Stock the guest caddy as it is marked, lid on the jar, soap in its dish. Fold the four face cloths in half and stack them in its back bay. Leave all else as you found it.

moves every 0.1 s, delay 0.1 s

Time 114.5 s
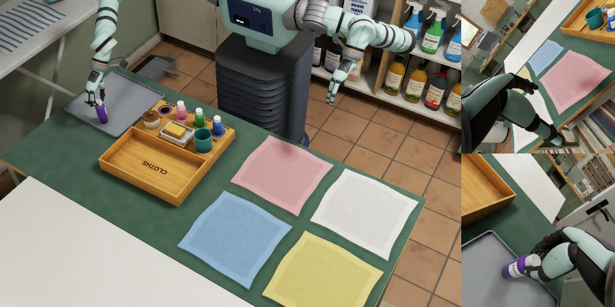C548 R375810585500600500449500414019t512522605i518554606m503554605e391750678 L574777557500600500552500585080t513510603i518411604m503411605e637771614

Rt500500499m500497500
Rt501509498i499494498m500499499
Rt501516496i499490497m501498498
hold
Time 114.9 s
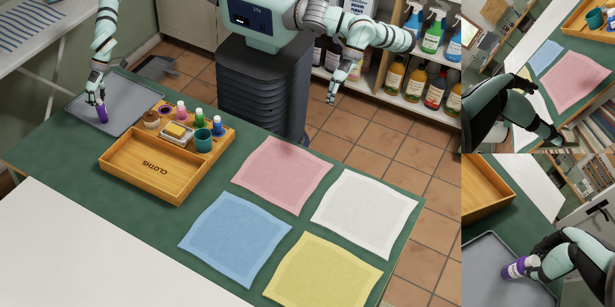C548 R375810585500600500449500414017t513522605i518553606m503552605e391750678 L574777557500600500552500585080t513510603i518411604m503411605e637771614

hold
Rm500496499
Rt502513497
Rt503514497i500490497
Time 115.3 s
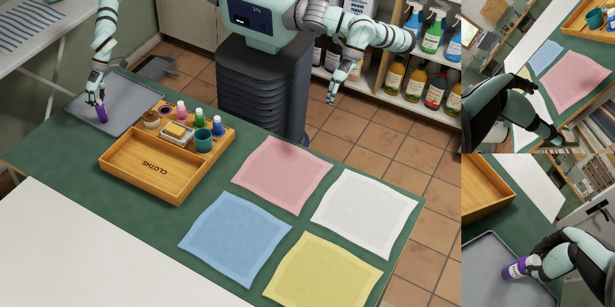C548 R375810585500600500449500414016t512524604i518552606m503553605e391750678 L574777557500600500552500585080t513510603i518411604m503411605e637771614

Rt503514496
hold
R500496502t502515496m500495498
R500491502i499489496
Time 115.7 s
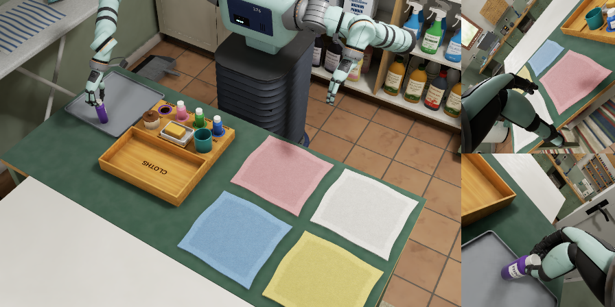C548 R375810585500600500449500414016t512524605i519552606m503553605e391750679 L574777557500600500552500585080t513510603i518411604m503411605e637771614

R502483502
R504476504t502515495
R510474508t503517495i498488496
R519474512
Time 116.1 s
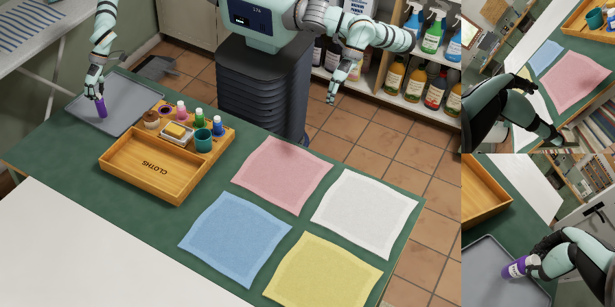C548 R377801587500600500449500414015t512524605i519552606m503552605e391745681 L574777557500600500552500585080t513510603i518411604m503411605e637771614

R527479516
R534486520
R539490520
R542492517
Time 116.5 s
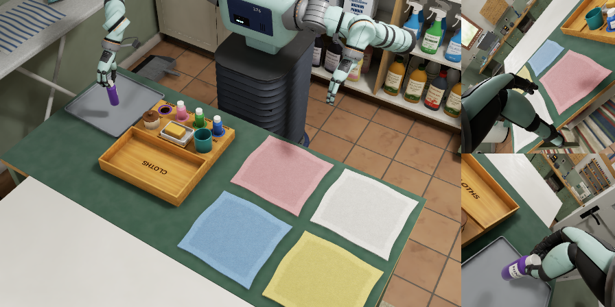C548 R391794595499600499449499414015t512524605i518552606m503552605e391740689 L574777557500600500552500585080t513510603i518411604m503411605e637771614

R544494510
R546495502
R546497495
R544498489
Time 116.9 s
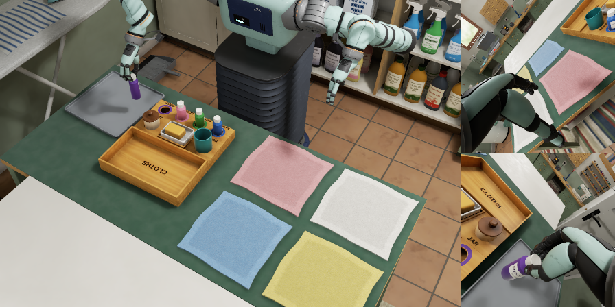C548 R411793597500600500449499414015t512524605i518552606m503552605e392737685 L574777557500600500552500585080t513510603i518411604m503411605e637771614

R541499486
R539499485
R532503488
R522510493
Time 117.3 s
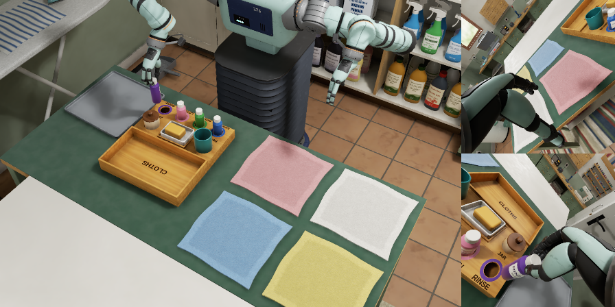C548 R428794591500600500449500414015t512524605i518552606m503552605e397736672 L574777556500600500552500585080t513510603i518411604m503411605e637771614

R511514497
R503512500
R500507501
hold
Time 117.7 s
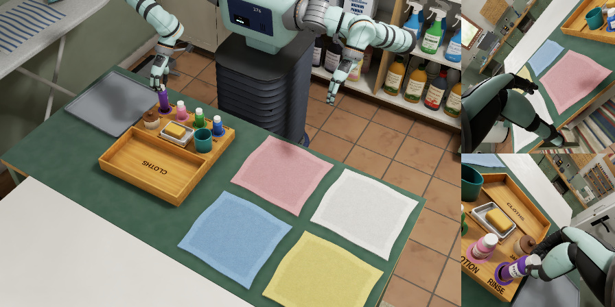C548 R431799590500600500449500414015t512524605i518552606m503552605e398738668 L574777557500600500552500585080t513510603i518411604m503411605e637771614

R500499502
hold
hold
R499500500
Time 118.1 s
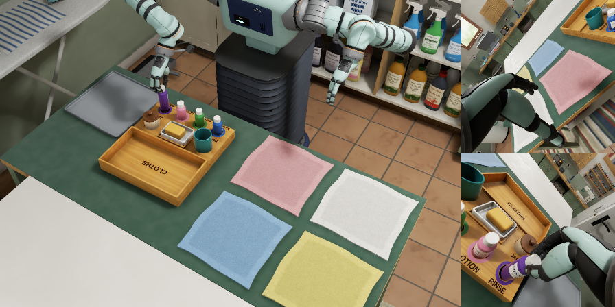C548 R432799590500600500449500414015t512524605i518552606m503552605e398738668 L575777557500600500552500585080t513510603i518411604m503411605e637771614

R499502500
R500503501
R501504501
R500505501
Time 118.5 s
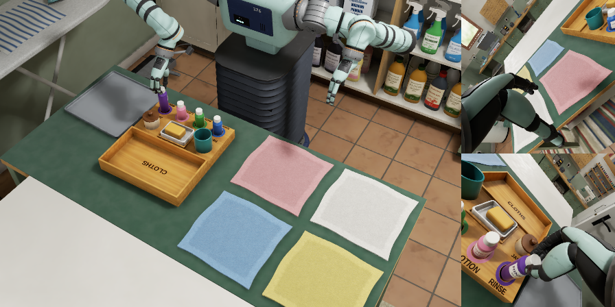C548 R432801590500600500449500414015t512524605i518552606m503552605e398739667 L574777556500600500552500585080t513510603i518411604m503411605e637771614

R500506502
R500507502
R500508502
R500507502
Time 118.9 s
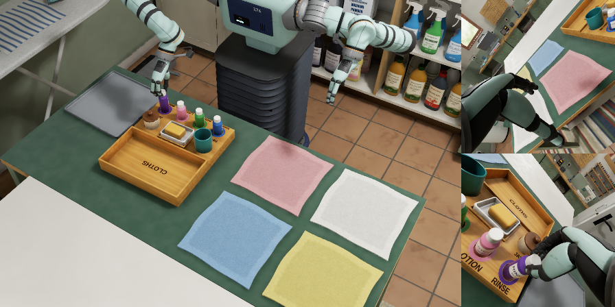C548 R432805590500600500449500414015t512524605i518552606m503552605e397741667 L574777556500600500552500585080t513510603i518411604m503411605e637771614

R500507501
R499507501
R499506502
R500503502
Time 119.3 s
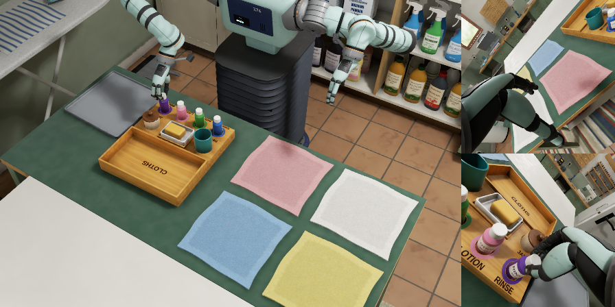C548 R432809590500600500449500414015t512524605i518552606m503552605e397743666 L574777556500600500552500585080t513510603i518411604m503411605e637771614

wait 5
Rt501509498i500493498m500497499
Rt500501500i500499500m500499500
Rt500499500i500501500m500501500
Rt500499500i500502500m500502500
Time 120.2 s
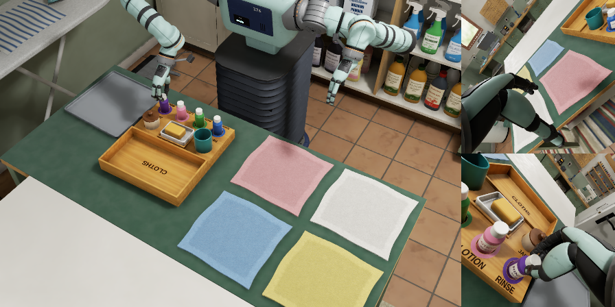C548 R432809590500600500449500414018t512522605i518553606m503553605e397743666 L574777557500600500552500585080t513510603i518411604m503411605e637771614

Rt500499500i500502500m500503500
Rt500498500i500503500m500503500
Rt501492500i500509500m500508500
Rt501488499i500513499m500513500
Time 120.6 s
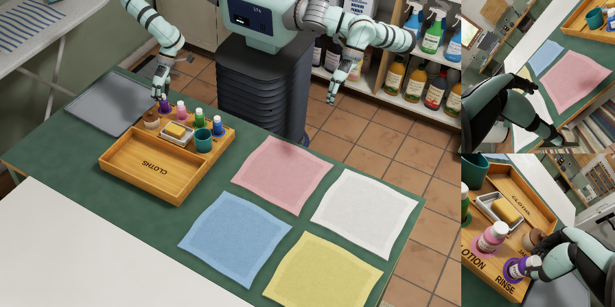C548 R432809590500600500449500414025t512520605i518558606m503557605e397744666 L574777556500600500552500585080t513510603i518411604m503411605e637771614

Ri500511499
Rm501507500
Rt500498500
hold
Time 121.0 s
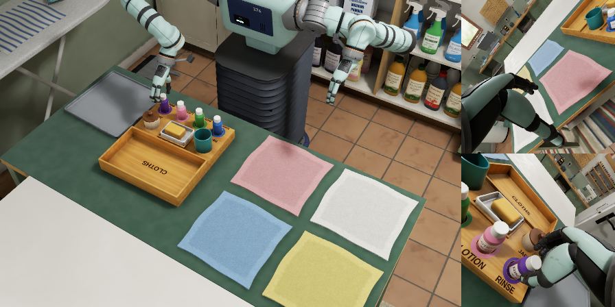C548 R432809590500600500449500414046t513510604i518568605m504568605e397744666 L574777556500600500552500585080t513510603i518411604m503411605e637771614

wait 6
R500496501
R500490501
R499484502
R499478502
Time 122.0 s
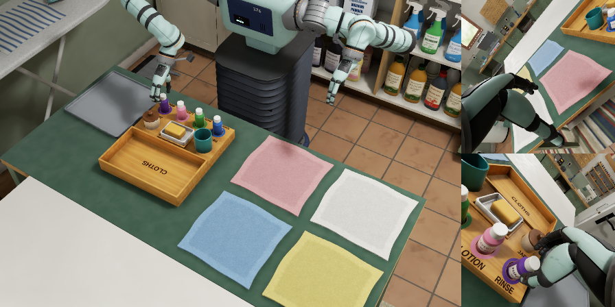C548 R432806590500600500449500414046t513510604i518568605m504568605e397742667 L574777556500600500552500585080t513510603i518411604m503411605e637771614

R500475501
R500475501
R500478501
R500483502
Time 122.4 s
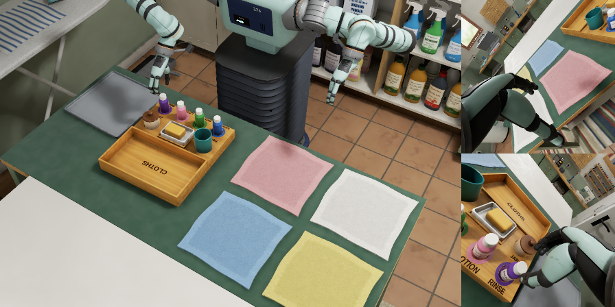C548 R432796590500600500449500414046t513510604i518569605m504568605e398736669 L574777557500600500552500585080t513510603i518411604m503411605e637771614

R500489502
R500495501
hold
hold
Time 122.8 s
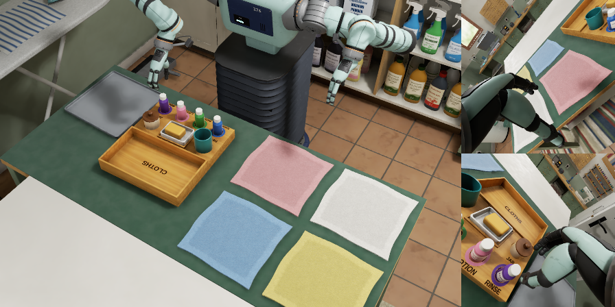C548 R432793590500600500449500414046t513510604i518569605m504568605e398735669 L574777557500600500552500585080t513510603i518411604m503411605e637771614

hold
B500505500
B500514499
B499524499
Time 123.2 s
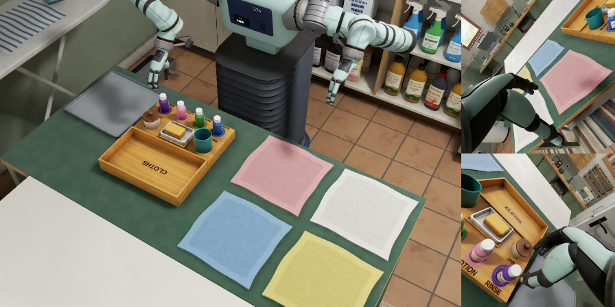C548 R433793590501600500449500414046t513510604i518569605m504568605e401735668 L575776556501600500552500585080t513510603i518411604m503411605e640771613

B499534499
R505497499 B499542499
B499550498
B499556498
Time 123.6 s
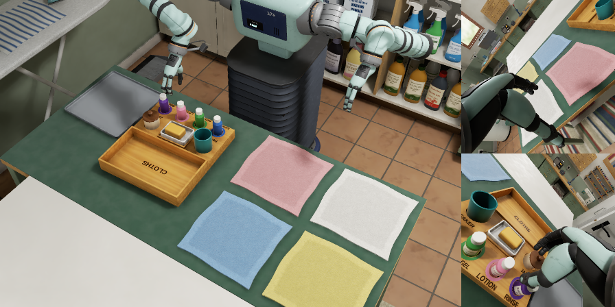C548 R449793580500600500448500414046t513510604i518569605m504568605e416735659 L592777546500600500553500585080t513510603i518411604m503411605e655771603

B499560498
B499564498
B499566497
B499566497
